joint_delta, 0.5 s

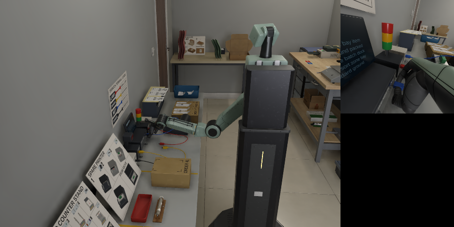R joints -84 36 66 -37 -71 93, 272 739 30, 2 48 -88, 100 5 5, 3, tips 19 40 128, 24 69 131, 8 55 75, -14 52 67. Torso joints 576. Base. Camera -1630 284 1059, 91 14 -40, 14 -99 -3

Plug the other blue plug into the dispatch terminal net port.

R500500501501499498497t503511495i502489494m500500500r500500500
